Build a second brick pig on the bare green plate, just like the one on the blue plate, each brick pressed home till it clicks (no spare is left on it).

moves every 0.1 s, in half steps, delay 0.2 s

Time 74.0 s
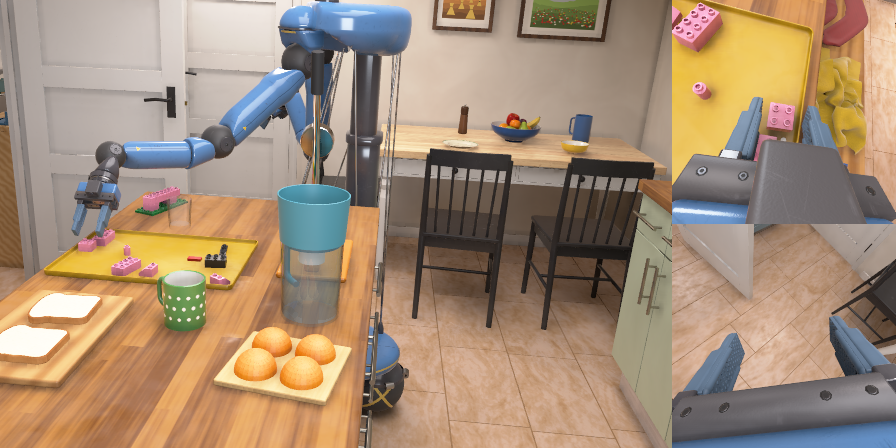C518 R434629967463567564561466571094e487638875 L358642625497564423400500504047e420602723

L501510494
L500508498
hold
hold
L500498500500500500460
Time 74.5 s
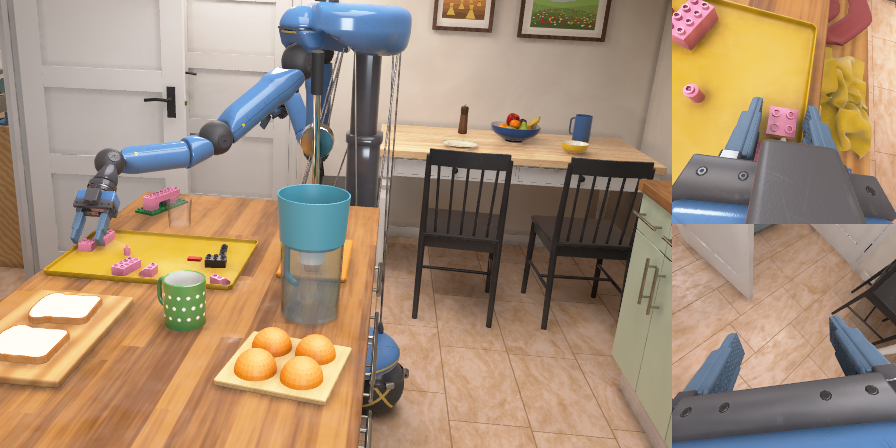C518 R434629967463567564561466571094e487638875 L358645623497564423400500504047e419599721

L500500498500500500460
L500500498500500500460
hold
L500498500500500500460
hold
hold
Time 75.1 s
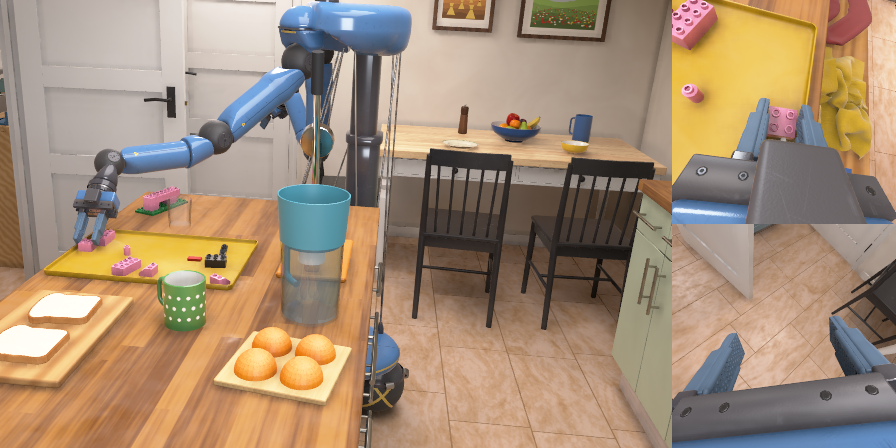C518 R434629967463567564561466571094e487638875 L358645622497564423400500504031e419598721

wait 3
L502472509
L504444519500502500500
L508442542500506500500
L513452568500510500500
L516470585500512500500
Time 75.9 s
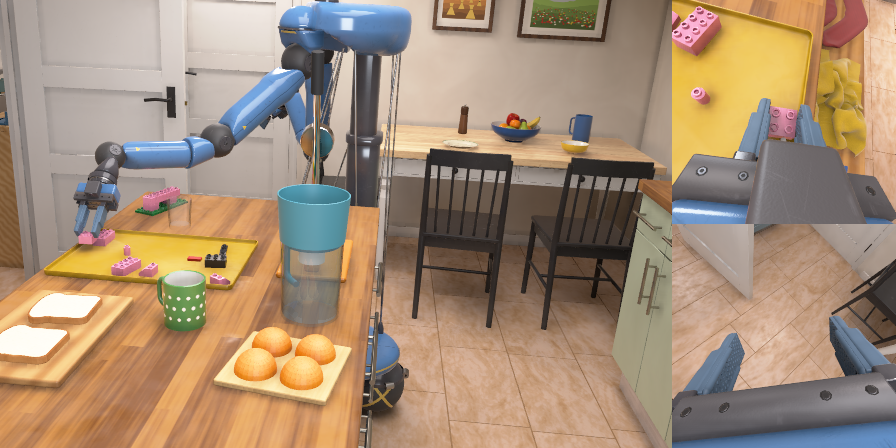C518 R434629967463567564561466571094e487638875 L358639624496564424400500505030e420602723

L517484591500512500500
L517494593500512500500
L518498595500512498500
L518498595500512498500
L518498595500514500500
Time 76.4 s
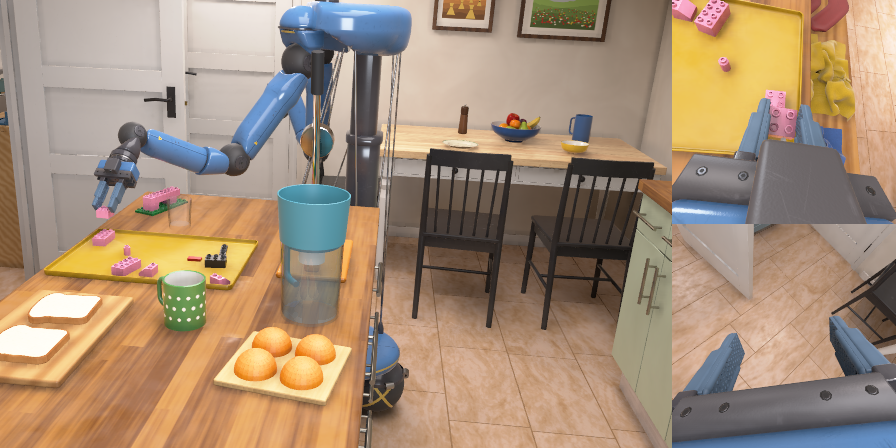C518 R434629967463567564561466571094e487638875 L362631647487564424401499516030e430619737

L518498595500514500500
L516498595500512500500
L516498595500512500500
L518500597500514498500
L516500597500514498500
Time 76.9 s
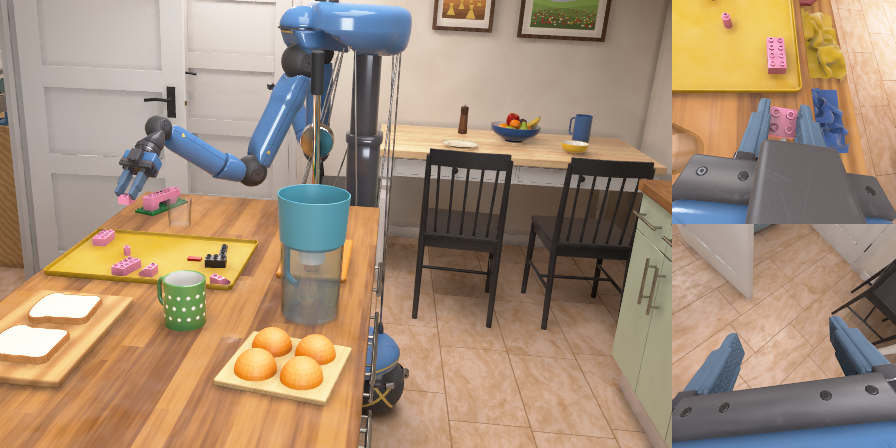C518 R434629967463567564561466571094e487638875 L367630674478564427404499529030e442630752

L517500593500512500500
L514502576500510500500
L510506555500508500500
L505510536
L504512523500502500500
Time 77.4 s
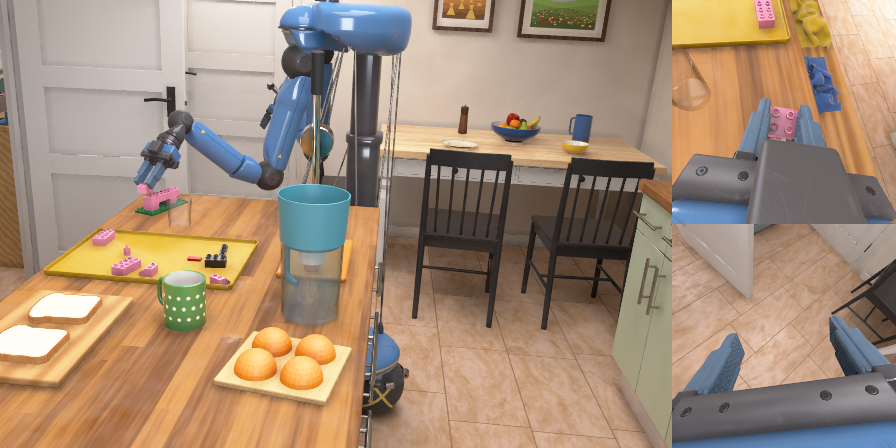C518 R434629967463567564561466571094e487638875 L372630699469564430408500540030e453636764

L502508511
L499504504
hold
hold
L502506500
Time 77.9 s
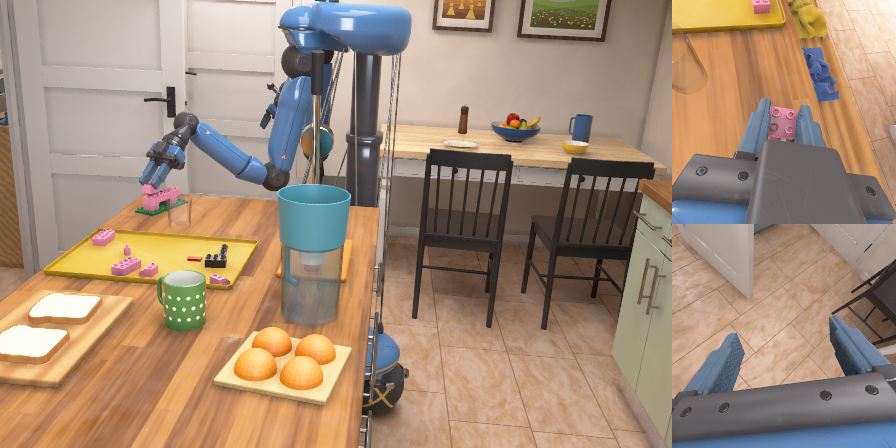C518 R434629967463567564561466571094e487638875 L373632705467564430409500542030e457637766

L502512500
L502510500
L500506500
L500504500
L500506500
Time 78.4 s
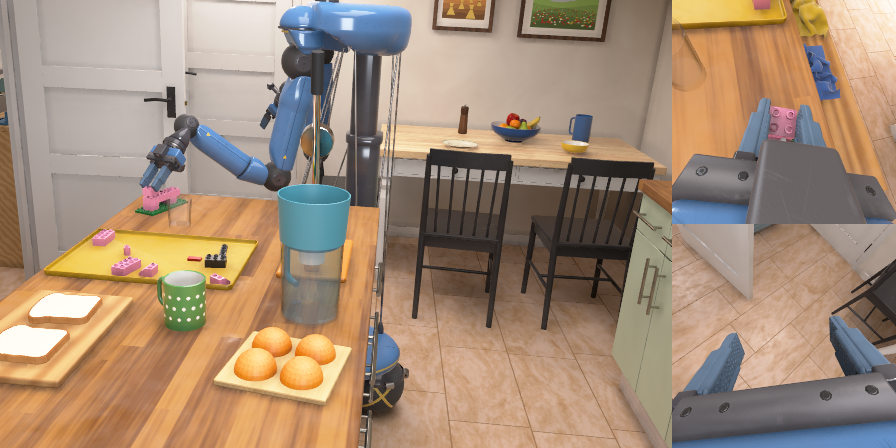C518 R434629967463567564561466571094e487638875 L373634705467564430409500542030e458637766

L500514500502502498500
L500524500505502497500
L500524498505500497500
hold
hold
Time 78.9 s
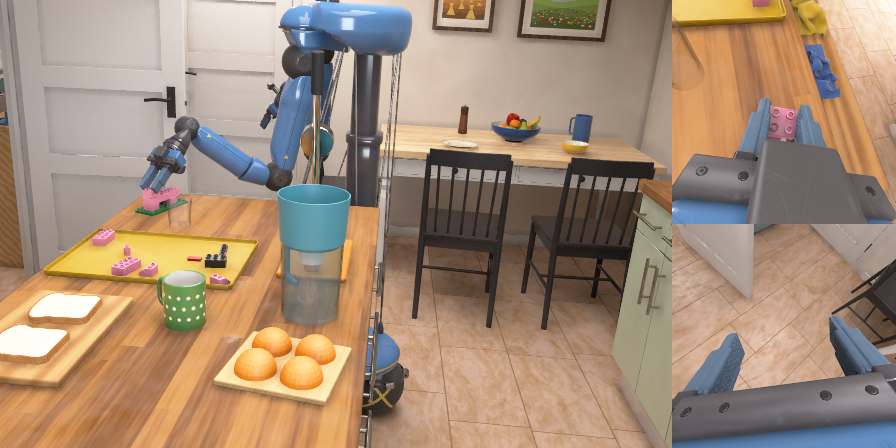C518 R434629967463567564561466571094e487638875 L373635705467564431410500543031e459637767

hold
L500510500502500498500
L500502500500500500516
L500500500
hold
hold
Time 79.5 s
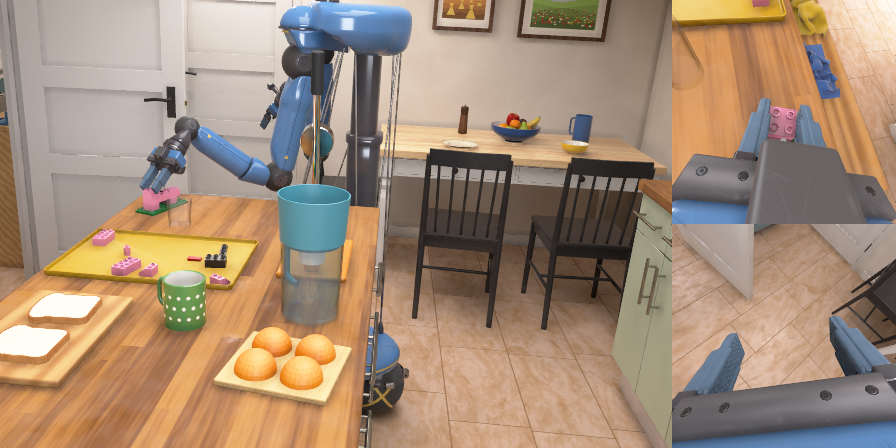C518 R434629967463568564561466571094e487638875 L373635705467564430410500543030e459637767

hold
hold
L500494500
L502464502
L505432507
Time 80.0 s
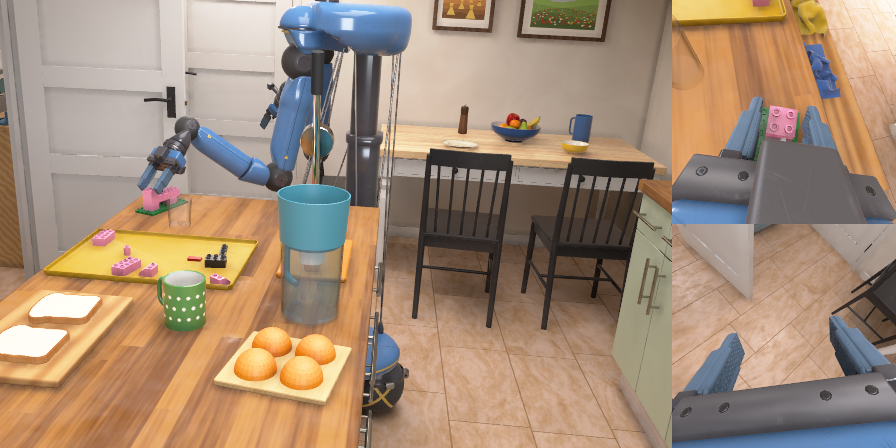C518 R434629967463567564561466571094e487638875 L373635705467564431410500543046e459637767

L504408509
L507398505
L514400489502506498500
L521414465502512498500
L527450434502518498500
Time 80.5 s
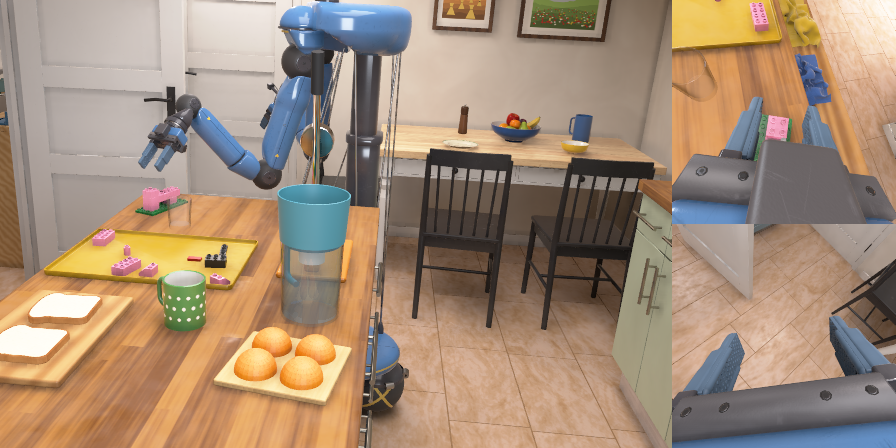C518 R434629967463567564561466571094e487638875 L375616706466564431410499543046e449634764

L533484411505524497500
L535508403505526497500
L535518403505526497500
L535522405505526497500
L534522407505526497500
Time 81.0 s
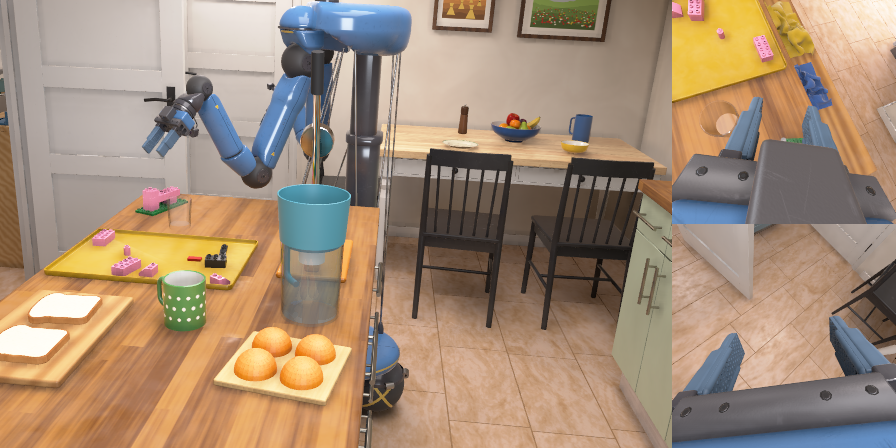C518 R434629967463567564561466571094e487638875 L382605688456567441420500560046e445631750

L538522408503526494500
L542522408503526494500
L546524409503526496500
L550524412503526496500
L553524414503524494500
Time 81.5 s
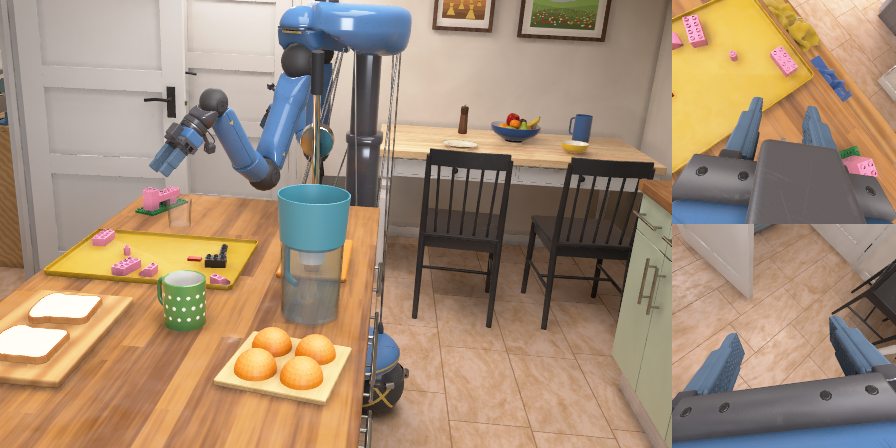C518 R434629967463568564561466571094e487638875 L392612661446572457438500578046e452627734

L557524417503524494500
L562524420503526494500
L566526423501526494500
L571526426501526494500
L575526429502526492500
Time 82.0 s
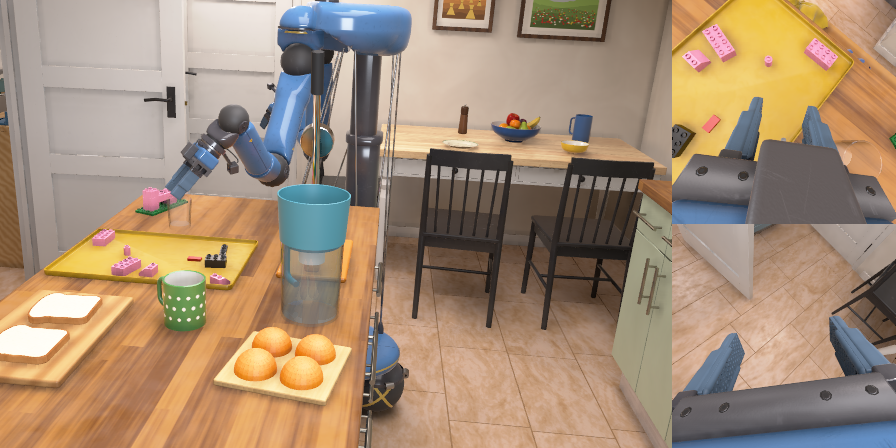C518 R434629967463567564561466571094e487638875 L408619637440576474459499591046e460619717

L574526431500524492500
L572530432499524494500
L564540441499522494500
L555550449499518494500
L537558464501512496500
